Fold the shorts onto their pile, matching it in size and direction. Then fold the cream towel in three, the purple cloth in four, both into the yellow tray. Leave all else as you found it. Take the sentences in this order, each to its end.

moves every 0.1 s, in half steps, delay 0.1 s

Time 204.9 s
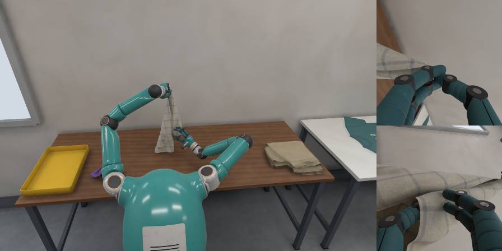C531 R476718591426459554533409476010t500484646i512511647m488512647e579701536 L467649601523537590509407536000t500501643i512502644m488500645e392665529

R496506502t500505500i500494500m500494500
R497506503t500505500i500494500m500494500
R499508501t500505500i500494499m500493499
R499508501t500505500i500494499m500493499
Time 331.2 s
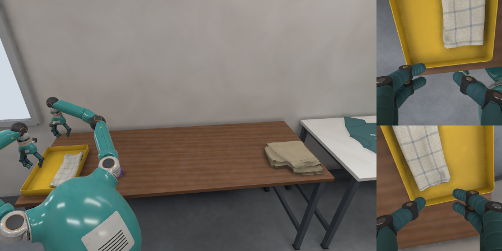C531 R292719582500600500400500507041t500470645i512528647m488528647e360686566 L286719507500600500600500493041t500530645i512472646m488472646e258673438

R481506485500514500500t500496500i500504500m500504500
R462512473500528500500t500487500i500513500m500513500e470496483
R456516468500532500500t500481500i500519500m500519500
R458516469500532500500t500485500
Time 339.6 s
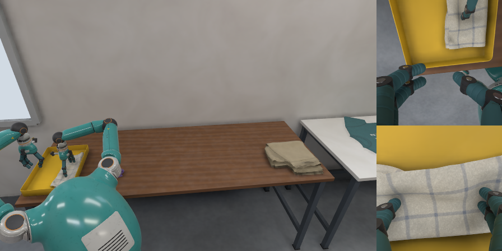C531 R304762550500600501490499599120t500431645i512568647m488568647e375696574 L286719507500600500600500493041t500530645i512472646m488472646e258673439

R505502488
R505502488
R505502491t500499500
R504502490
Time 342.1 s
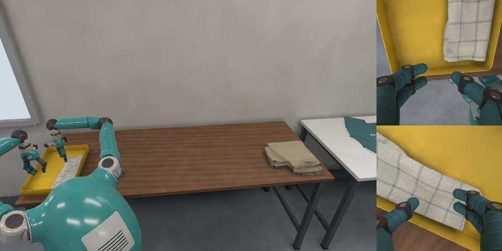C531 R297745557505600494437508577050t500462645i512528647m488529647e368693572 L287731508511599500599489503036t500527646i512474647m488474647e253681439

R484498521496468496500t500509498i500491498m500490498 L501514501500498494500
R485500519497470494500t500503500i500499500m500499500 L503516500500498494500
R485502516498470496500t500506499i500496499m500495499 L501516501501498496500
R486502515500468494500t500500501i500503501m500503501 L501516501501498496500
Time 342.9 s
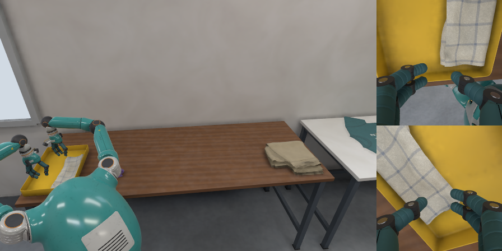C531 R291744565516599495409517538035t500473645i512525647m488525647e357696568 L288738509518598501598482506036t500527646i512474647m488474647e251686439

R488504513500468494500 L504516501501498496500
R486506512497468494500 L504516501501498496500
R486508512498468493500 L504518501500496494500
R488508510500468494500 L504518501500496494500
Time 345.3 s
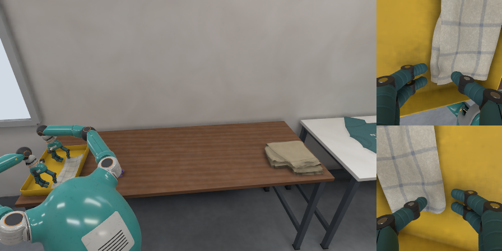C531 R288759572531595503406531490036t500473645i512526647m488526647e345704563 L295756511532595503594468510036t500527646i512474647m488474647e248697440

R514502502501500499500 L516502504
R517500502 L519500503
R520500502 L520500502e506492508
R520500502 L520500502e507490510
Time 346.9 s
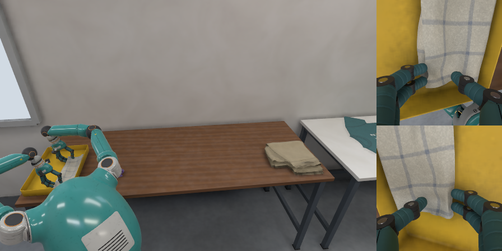C531 R295760572532595504406532491036t500473645i512526647m488526647e351704567 L302757512533594503594467510036t500527646i512474647m488474647e249696443

R504498501499500501500e509492502 L503500500500500503500
R507496501 L506498503
R507494501499500504500 L509498502499500504500
R506496503 L507500501499500504500
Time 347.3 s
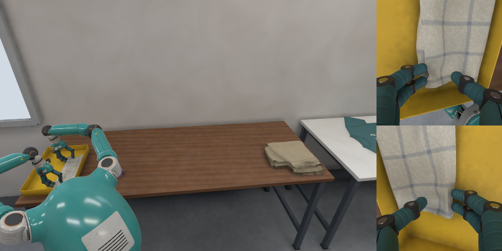C531 R296760572531595503406531490036t500473645i512526647m488526647e352703567 L303757512531595503594468510036t500527646i512474647m488474647e250695444

R506494503500500503500 L506498500499502504500
R506494500499500504500 L506498500500502503500
R507494501499500504500 L507498501500500503500
R509494502500500503500 L507498501500500506500
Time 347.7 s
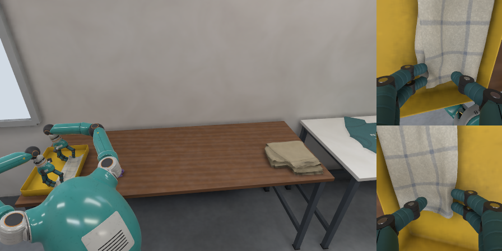C531 R297758572528596503405528490036t500473645i512526647m488526647e355702569 L304757512529596503595471510036t500527646i512474647m488474647e251694445

R507494501500500503500 L507498501
R506494500499500504500 L506496500499500504500
R506494500499500504500 L506496500499500504500
R506494500499500504500 L506496503
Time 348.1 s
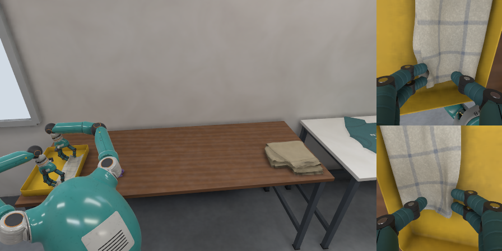C531 R298757573526597502404526490036t500473645i512526647m488526647e358702570 L306756512525597502596475510036t500527646i512474647m488474647e252693447

R503496500500500503500 L504498501500500503500
R501498501
hold
hold
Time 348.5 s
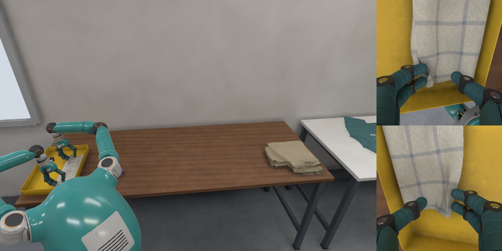C531 R299756573524597502403524490036t500473645i512526647m488526647e360701571 L306755512524597502597476510036t500527646i512474647m488474647e253692448

R497502500499500504500t500504500i500495500m500495500 L497500500500500503500t500495500i500504500m500505500
R496502499499500510500t500505500m500494500 L496502499499500507500i500505500m500506500
R496502499499500510500t500505500i500495500m500494500 L496504499498500511500t500494500i500505500m500506500
R494502500499500510500t500505500i500495500m500494500 L497504500498500511500t500494500i500505500m500506500
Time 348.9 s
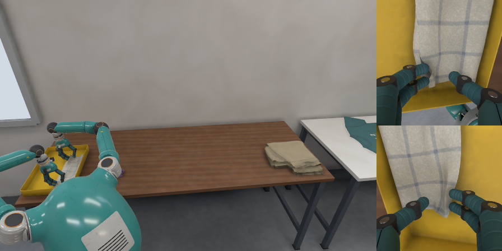C531 R298757572520598502402520490028t500477645i512522647m488522647e361701572 L306756512520598502597480510028t500523646i512477647m488478647e254691448

R494502500499500510500t500505500i500495500m500494500 L496504499499500510500t500495500i500505500m500506500
R494502500498500511500t500505500i500495500m500494500 L496502499499500510500t500495500i500505500m500506500
R494502500498500511500t500505500i500494500m500494500 L494502500499500510500t500495500i500505500m500506500
R496502502500500511500t500505500i500494500m500494500 L496504502499500510500t500495500i500505500m500506500
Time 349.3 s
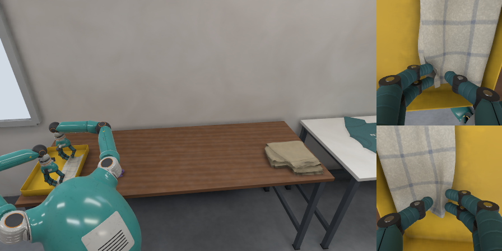C531 R297757572512599501401512490016t500482645i512516647m488515647e364702573 L305756512512599501599488510015t500516646i512483647m488485647e256689450

R496502499500500511500t500505500i500494500m500494499 L496504499499498510500t500495500i500505500m500506500
R496502499499500510500t500505500i500494500m500493499 L496502499499500513500t500495500i500505500m500506500
R494502500499500510500t500505500i500494500m500494500 L496502499499500513500t500495500i500505500m500506500
R494502500499500510500t500505500i500494500m500495500 L497504500499500510500t500495500i500505500m500507499
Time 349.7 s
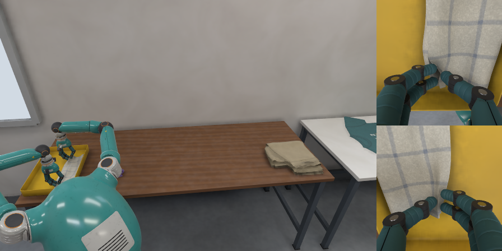C531 R295758572504600501401504490003t500489645i512509647m488508647e368702574 L303757512504600501599496510003t500510646i512489647m488492647e258687451

R497500500499500507500t500505500i500494500m500495500 Lt500495500i500505500m500507499
R499500499t500505500i500494500m500494500 Lt500495500i500506500
Rt500507499i500493499m500494499 Lt500495500i500506500
Rt500512494i500489495m500490495 Li500506499
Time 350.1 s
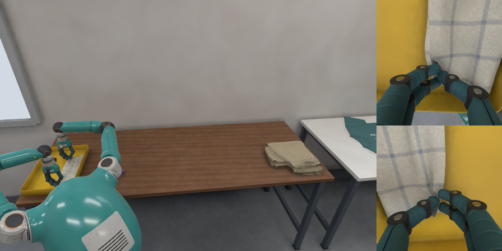C531 R295758572500600500401500490000t500490647i512506649m488505649e370702575 L303758512500600500599500510000t500505646i512495647m488497647e259686453

Rt500522488i500482490m500482490 Lt500489494i500508496m500510496
Rt500528482i500479488m500475486 Lt500479488i500515492m500518492
Ri500483490m500476487 Lt500473482i500521488m500523487
Rt500526484
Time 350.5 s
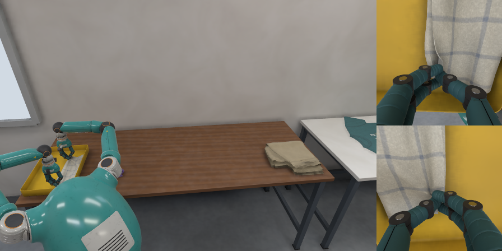C531 R295758572500600500401500490000t500495645i512497645m488504647e370702575 L303758512500600500599500510000t500502645i512498646m488499647e259686453

hold
Lt500478485i500517490m500519489
hold
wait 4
R500490500 L499490499
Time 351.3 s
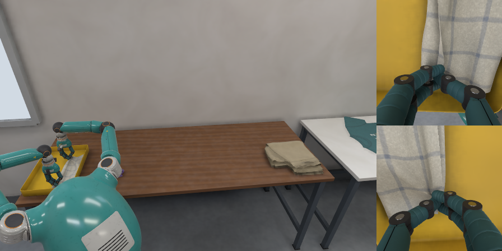C531 R295758572500600500401500490000t500495645i512497645m488504647e370702575 L303758512501600500599499510000t500499644i512500645m488501646e259686453

R500482500 L499480499
R497476500 L497476500
R497478500 L497478500
R497478500 L497478500
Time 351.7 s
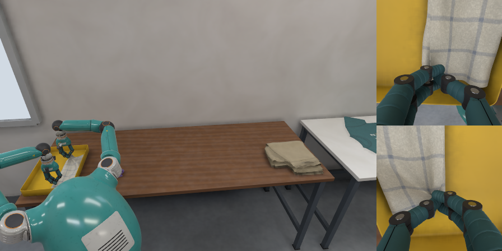C531 R294754572500600500401500490000t500495645i512497645m488504647e370701574 L302754512500600500599499510000t500499644i512500645m488501646e259684452

R497478500e497482494 L497478500
R499486499e500490497 L500486500
R500494500e501494499 Lt500506502i500496501m500495501
hold
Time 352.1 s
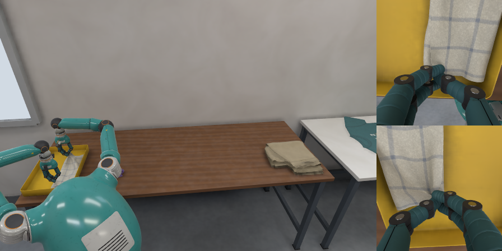C531 R294750572500600500401500490000t500495645i512497645m488504647e369699574 L302750512501600500599499510000t500499644i512500645m488501646e259683451

Lt500505501i500496501m500495501
Lt500504501
Lt500503500i500499500m500498500
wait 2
Lt500501500i500499500
hold
R501494499 L496502502500500497500t500505501i500496501m500495501
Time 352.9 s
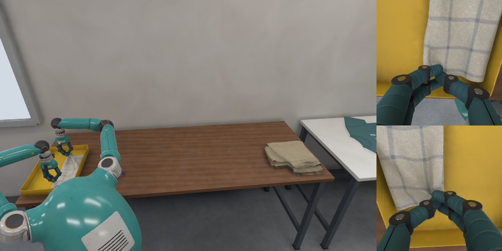C531 R294750572500600500401500490000t500495645i512497645m488504647e369698574 L302750512501600500599499510000t500503643i512497645m488498646e259683451

R506486497 L487502505501500493500t500515502i500486502m500485502e493504493
R507480498 L483502509501500490500t500523502i500478502m500482501
R507478498 L482502511501500490500t500523501i500478501m500478501
R508478497499500499500 L483504509501500490500t500514500i500486500
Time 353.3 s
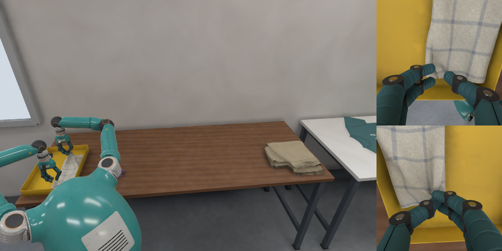C531 R295747572500600500401500490000t500495645i512497645m488504647e370697574 L300750513506600500599494510019t500520645i512482647m488484647e258684450

R508478497 L483502509502500489500t500506500i500494500m500491500
R508478497 L483502509502500489500t500501500m500497500
R507480495 L483502509501498490500
R507480495 L483502509501500490500t500499500
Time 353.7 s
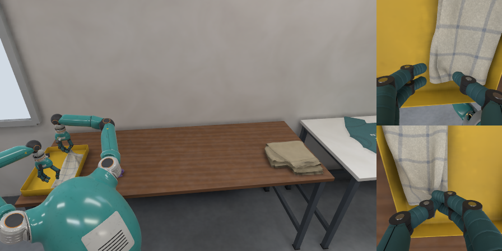C531 R297742571500600500401500490000t500495645i512497645m488504647e371696573 L296751515514599502598486510039t500529645i512473647m488473647e255688448

R507478498 L483504509501500490500m500501500
R506484500 L487502505500500492500i500501500
R503494500 Lt500499500
hold
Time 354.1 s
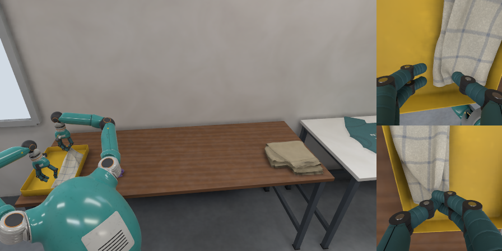C531 R298739571500600500401500490000t500495645i512497645m488504647e372694573 L294751517521598502597479510038t500528645i512473647m488473647e253691447

L501500501
hold
hold
L507506495500500506500
L515510492500500511500
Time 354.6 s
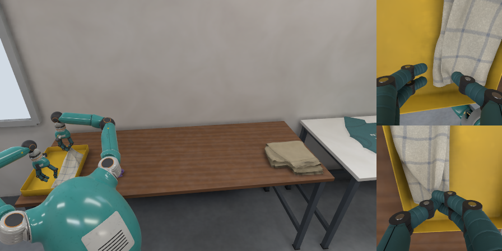C531 R298739571500600500401500490000t500495645i512497645m488504647e372694573 L294751517521598502597479510037t500527645i512474647m488474647e253691447

L518512492499500516500
L515514492499500516500
L514516494498500514500
L513516498498500514500
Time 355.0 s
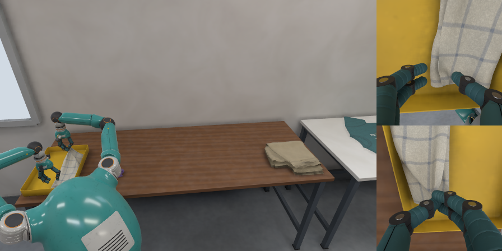C531 R298739571500600500401500490000t500495645i512497645m488504647e372694573 L297754515510599502599489510037t500527645i512474647m488474647e255689449

L513516498498500514500
L511516500499500516500
L510518501499500516500
L508518500499500513500e521488519
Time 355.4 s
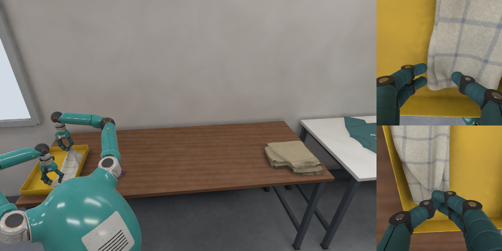C531 R298739571500600500401500490000t500495645i512497645m488504647e372694573 L299758515499600500599501510037t500527645i512474647m488474647e259687453

L506510500499500507500
hold
hold
hold
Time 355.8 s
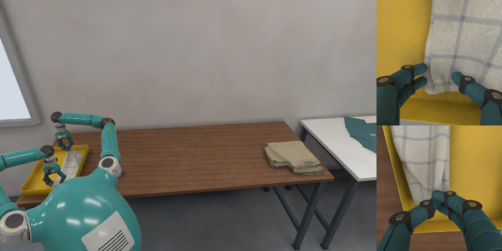C531 R298739571500600500401500490000t500495645i512497645m488504647e372694573 L300760515493600500599507510037t500527645i512474647m488474647e262685456

L503502500t500496501i500506500m500506500
L504502501
L506502500t500495500i500506499m500506499
L506500500t500494500i500506500m500506500
L506500500t500494500i500506500m500506500
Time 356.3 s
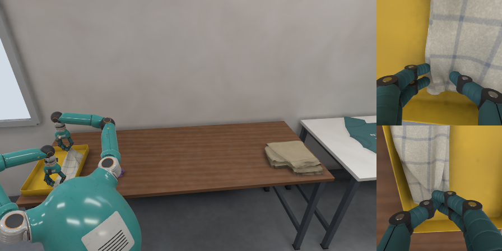C531 R298739571500600500401500490000t500495645i512497645m488504647e372694573 L301760515493600500599507510027t500523646i512479647m488479647e262685456

L506500500t500495500i500505500m500505500
L507500501t500494500i500506500m500506500
Lt500494500i500506500m500506500
L504500501t500494500i500506500m500506500
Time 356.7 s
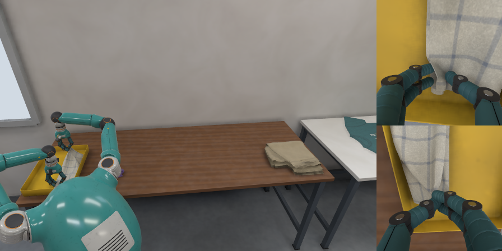C531 R298739571500600500401500490000t500495645i512497645m488504647e372694573 L302760515493600500599507510014t500517646i512485647m488485647e262685457

L506502500t500494500i500506500m500506500
L507502501500498500500t500494499i500506499m500506499
L506502500t500494499i500506499m500507499
L503500500t500494500i500506500m500506500
